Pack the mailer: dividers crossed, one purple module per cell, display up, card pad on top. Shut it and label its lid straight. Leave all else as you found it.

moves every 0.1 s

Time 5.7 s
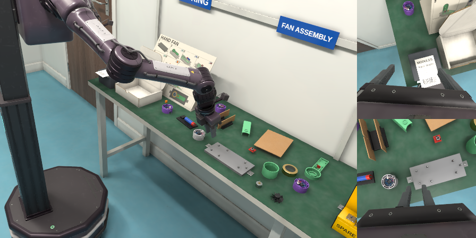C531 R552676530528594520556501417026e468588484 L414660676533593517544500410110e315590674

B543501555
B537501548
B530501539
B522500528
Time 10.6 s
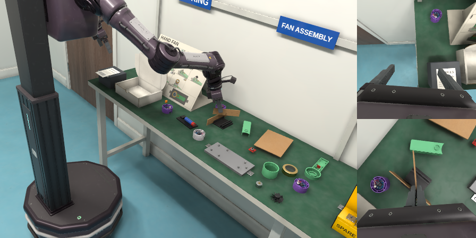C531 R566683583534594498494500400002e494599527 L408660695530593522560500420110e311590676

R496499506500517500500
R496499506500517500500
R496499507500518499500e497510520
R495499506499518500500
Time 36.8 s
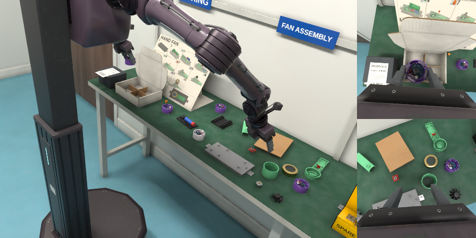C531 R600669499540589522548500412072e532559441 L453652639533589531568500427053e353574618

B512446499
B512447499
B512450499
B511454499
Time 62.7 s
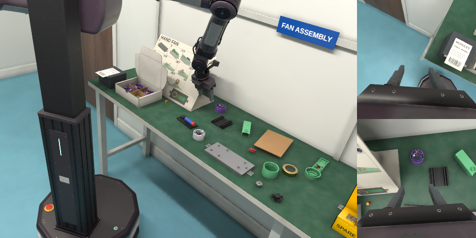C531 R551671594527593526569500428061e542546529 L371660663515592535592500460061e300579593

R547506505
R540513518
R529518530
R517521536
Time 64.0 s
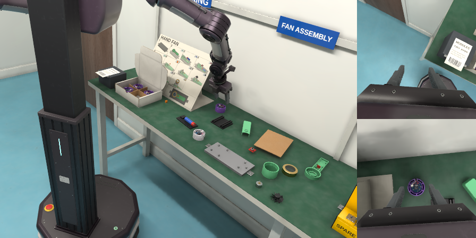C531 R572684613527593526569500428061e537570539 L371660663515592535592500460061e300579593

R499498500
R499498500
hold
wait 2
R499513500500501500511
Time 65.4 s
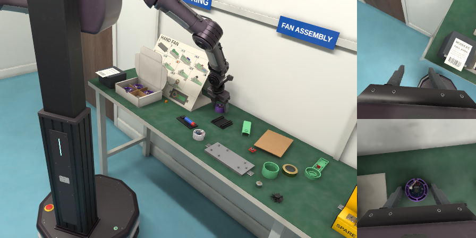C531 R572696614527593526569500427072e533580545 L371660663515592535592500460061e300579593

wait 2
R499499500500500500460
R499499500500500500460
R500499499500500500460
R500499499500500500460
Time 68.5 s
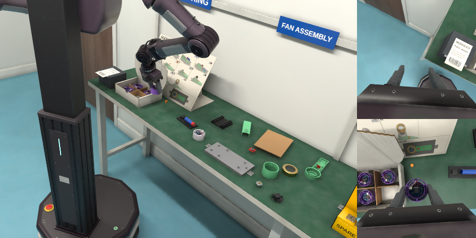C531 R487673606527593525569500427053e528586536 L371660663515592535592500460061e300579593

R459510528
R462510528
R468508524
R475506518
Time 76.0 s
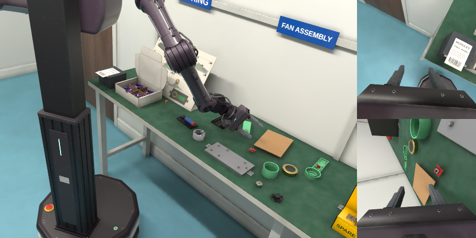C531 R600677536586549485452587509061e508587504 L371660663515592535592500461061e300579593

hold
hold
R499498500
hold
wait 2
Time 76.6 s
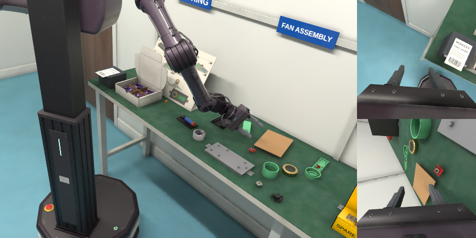C531 R599677537586549485452587509061e508587503 L371660663515592535592500460061e300579593

R502506500500501500521
R505513499
R506515499500501500500
R505515499
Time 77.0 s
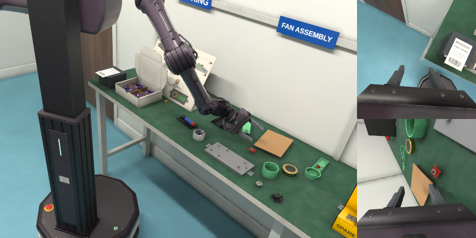C531 R601682537586549484452587509061e508590508 L371660663515592535592500460061e300579593

R505515498
R505514497
R508508497
R510503497
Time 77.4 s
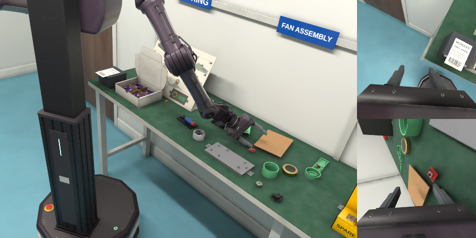C531 R605688536586549483452587509082e508595514 L371660663515592535592500460061e300579593

R510500497
R507500497
R504499499
hold
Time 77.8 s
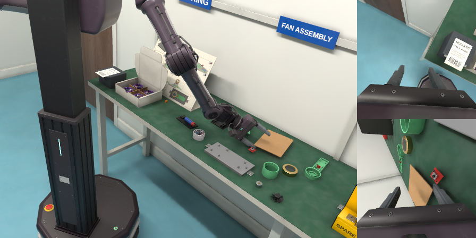C531 R608688535586549483452587509082e509595516 L371660663515592535592500460061e300579593

hold
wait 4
R499499499500500499460
R499499499500500499460
R499499500500500500460
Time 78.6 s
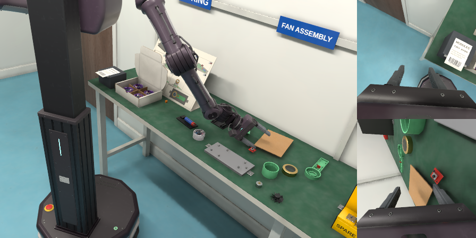C531 R608688535586548483453588509082e509595517 L371660663515592535592500460061e300579593

hold
R500499499
R500499499500500500460
R499499499500500500460
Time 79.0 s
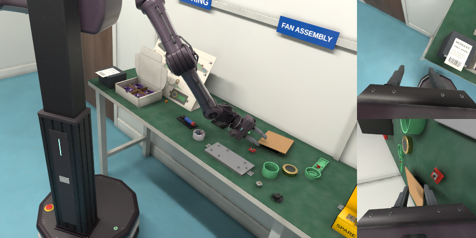C531 R608688535586549483452587509030e509595516 L371660663515592535592500460061e300579593

R499499499500500500462
hold
hold
hold
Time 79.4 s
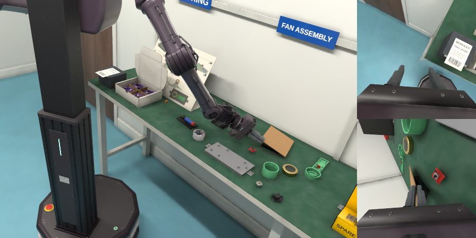C531 R608687535586548483453588510004e509595516 L371660663515592535592500460061e300579593

hold
R499494500499500499500
R499479500498500494500
R500464500498499491500
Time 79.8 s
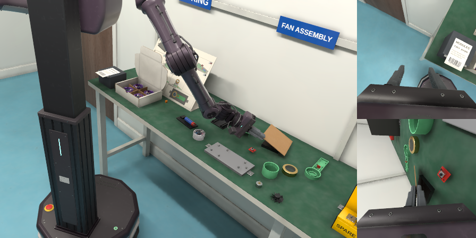C531 R608681535589542482459591508002e509594515 L371660663515593535592500460061e300579593

R500453499497499488500
R500452498497500489500
R500462499499500494500
R501476500
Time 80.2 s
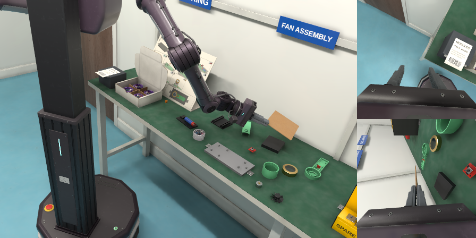C531 R609663535594530482470595506002e511587507 L371660663515592535592500460061e300579593

R500489499
R499497499
hold
hold
B500502497
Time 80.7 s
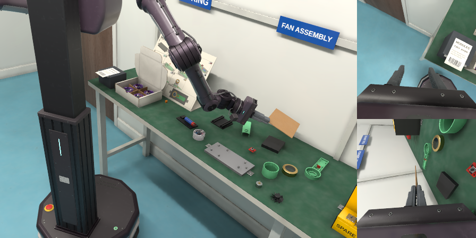C531 R609662535594530482471595506002e511585505 L371660663515592535592500460061e300579593

B499506487
B498511473
B497517459
B496523447
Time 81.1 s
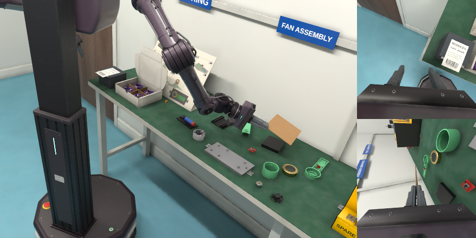C531 R603662521592530475471595508002e504585498 L376660666518592534589500454061e299579602

B495527438
B495529433
B496530430
B496530430
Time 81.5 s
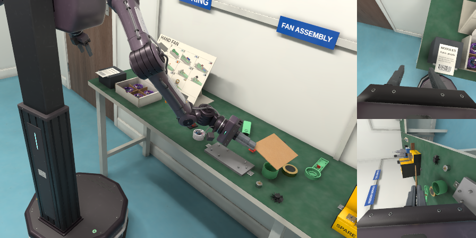C531 R581662484585530456473595514002e479585482 L388660673524592529577500436061e300579626

B496528432
B496526438
B497522447
B497518458
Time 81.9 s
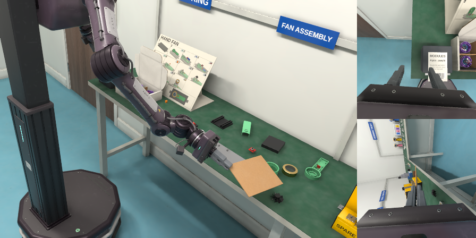C531 R557662457576530442476595518002e454585472 L400660677529593525565500424061e306580647

B497512470
B498506484
hold
hold
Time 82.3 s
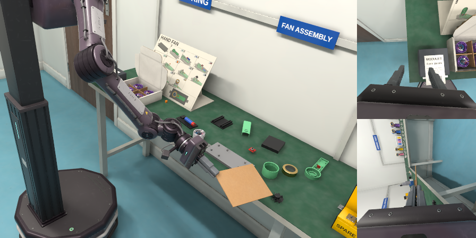C531 R545662446571530437478595520002e446585470 L406660677531592522559500419061e309580654

hold
hold
hold
hold
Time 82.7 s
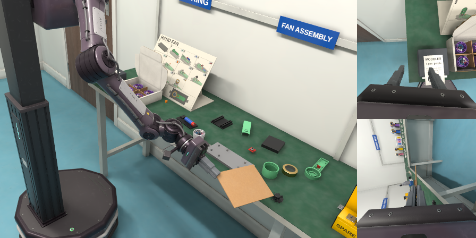C531 R546662446571530437478595520002e446585470 L406660677531593522559500419061e309579653

hold
hold
hold
R490497512500495501500
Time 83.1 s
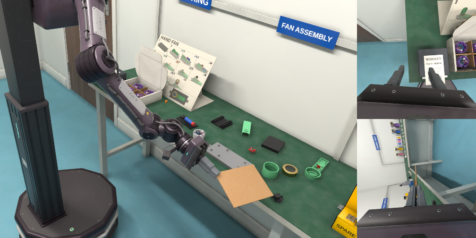C531 R545662447572530437477595520002e446585470 L406660677531593522559500419061e309579653

R481494526501490502500
R474492535501486503500
R470491540501484503500
R468492542501483504500
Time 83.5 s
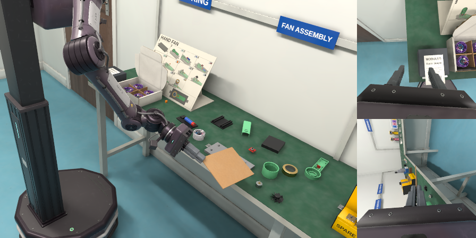C531 R532659463582536455468593516002e441577462 L406660677531592522559500419061e309579653

R469492543501483504500e498476487
R470493544501483503500e501480491
R471494544501482502500
R473495546501482502500
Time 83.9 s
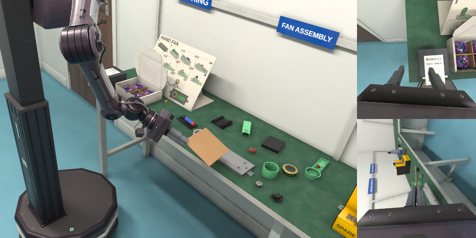C531 R519656482589541478460591507002e440567458 L406660677531593522559500419061e309579653

R474497548501482501500
R477500550501482499500
R480502551501483498500
R482504552501483498500
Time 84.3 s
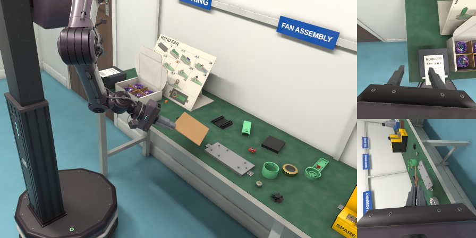C531 R509656501592540500460592498002e439569458 L406660677531592522559500419061e309579653

R483505552501482498500
R483505552501482498500e503514507
R482506552501482498500e504515508
R482506553501482497500
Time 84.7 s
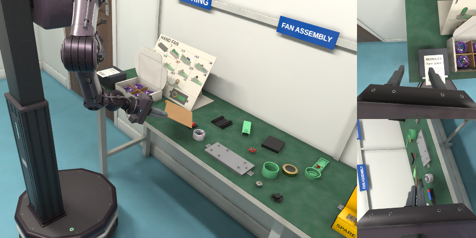C531 R500659528589537528465593488002e439576462 L406660677531592522559500419061e309580653

R482505552501483497500
R482505552501483498500
R481505552501482498500
R481505551501482498500
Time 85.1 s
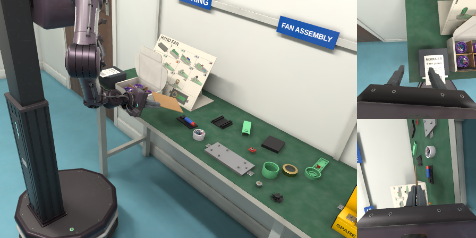C531 R491661552579533551473595481002e439583466 L406660677531592522559500419061e309580653

R481505551501483498500
R481506551501482498500
R481505551501482498500
R480505551501483498500
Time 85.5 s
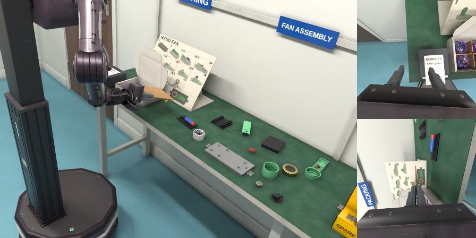C531 R482664575564529571482596477002e442589472 L406660677531592522559500419061e309579653

R480505551501483498500
R480506550501482498500
R480506549501482498500
R481505545501484498500
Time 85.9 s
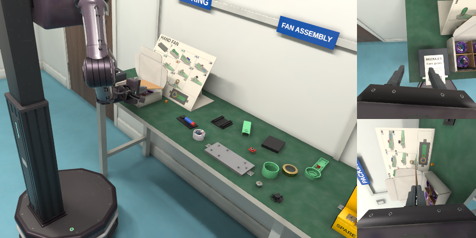C531 R473666597544526586493597475002e446597481 L406660677531592522559500419061e309579653

R484504539500486498500
R490502523500491499500
hold
hold
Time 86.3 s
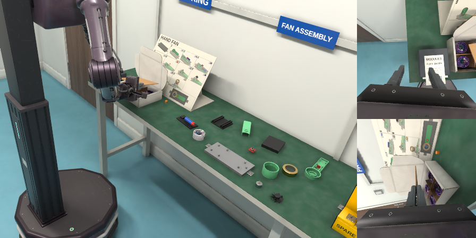C531 R469667606535525590496597474002e449600486 L406660677531592522559500419061e309579653

hold
hold
hold
R501500499
R501500498
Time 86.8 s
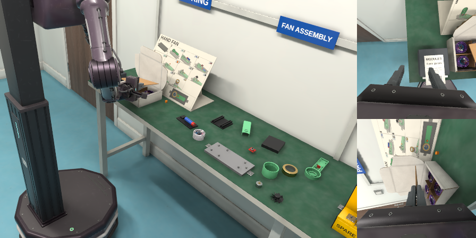C531 R469667606535525590496597474002e449600486 L406660677531592522559500419061e309579653

hold
hold
R500500499
hold
R498503503500501499500
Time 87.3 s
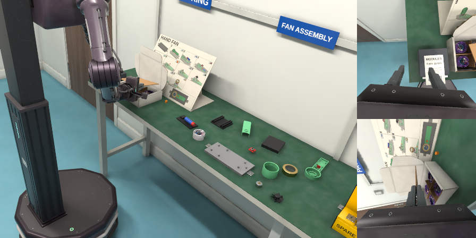C531 R469668605535525590497597474002e449600486 L406660677531592522559500419061e309579653

R496509510500503499500
R494516516500504499500
R493521519499505499500
R494522515499504499500
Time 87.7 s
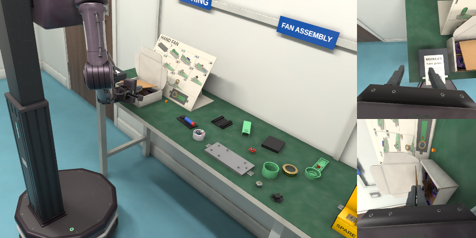C531 R466676613541525588497597474002e443606495 L406660677531592522559500419061e309579653

R497520506
R499513500
R500505498
R500501498
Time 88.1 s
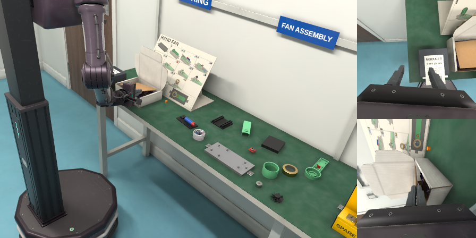C531 R466680614542525587497597474002e440609500 L406660677531592522559500419061e309579653

hold
hold
R500500499500500500512 L499499499500500500465
L500499499
hold
